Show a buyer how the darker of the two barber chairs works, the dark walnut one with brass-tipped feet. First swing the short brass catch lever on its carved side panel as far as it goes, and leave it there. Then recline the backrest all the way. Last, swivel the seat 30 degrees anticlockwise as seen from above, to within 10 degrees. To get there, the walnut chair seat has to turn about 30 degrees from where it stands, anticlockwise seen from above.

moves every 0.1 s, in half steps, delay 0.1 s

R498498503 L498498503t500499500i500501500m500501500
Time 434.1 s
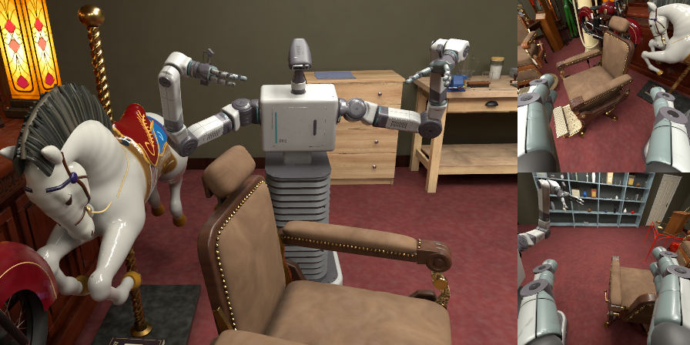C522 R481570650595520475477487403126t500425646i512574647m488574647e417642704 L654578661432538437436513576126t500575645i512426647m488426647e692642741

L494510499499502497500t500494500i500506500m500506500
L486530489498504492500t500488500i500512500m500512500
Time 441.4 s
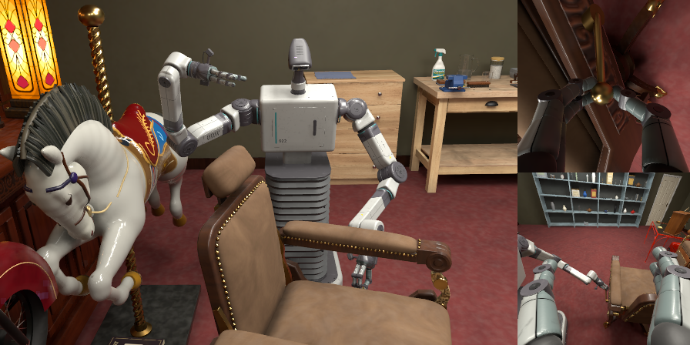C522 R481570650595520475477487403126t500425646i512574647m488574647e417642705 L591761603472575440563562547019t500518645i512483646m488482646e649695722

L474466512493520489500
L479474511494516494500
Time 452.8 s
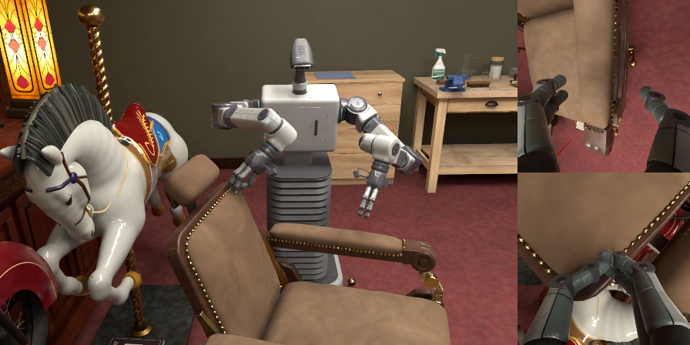C522 R479644581433568469461433437000t500500641i512503647m488504647e464609678 L590678600468590470532540586101t500560646i512441647m488441647e652666693

hold
hold
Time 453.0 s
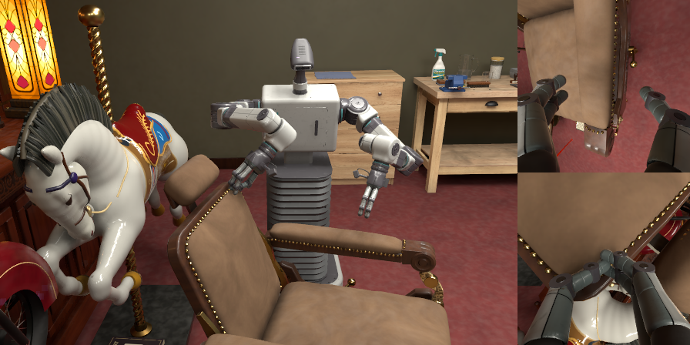C522 R478645581433568468461432437000t500500641i512503647m488505647e463609679 L590678600468590470532540586101t500560646i512441647m488441647e652666693

hold
R456520511
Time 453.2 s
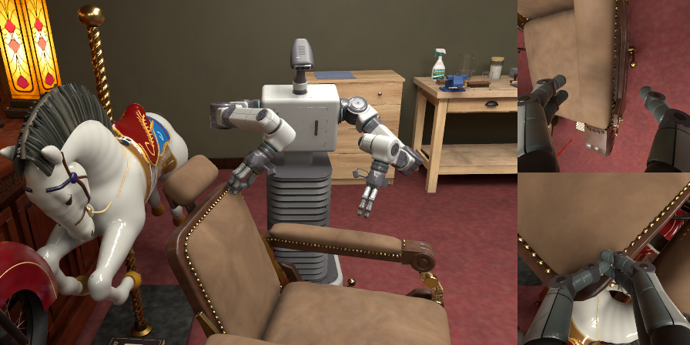C522 R478645581433568468461433437000t500500641i512503647m488504647e462609679 L590678600468590470532540586101t500560646i512441647m488441647e652666693

R453520511
R453522511
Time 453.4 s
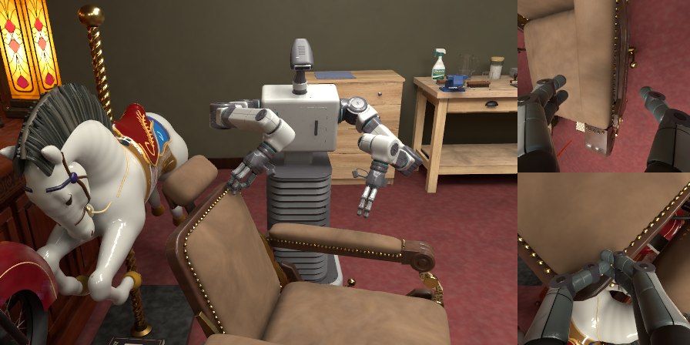C522 R477645581434568468461433437000t500500641i512503647m488504647e462609679 L589678600468590470532540586101t500560646i512441647m488441647e652666693

R453522511
R453522511
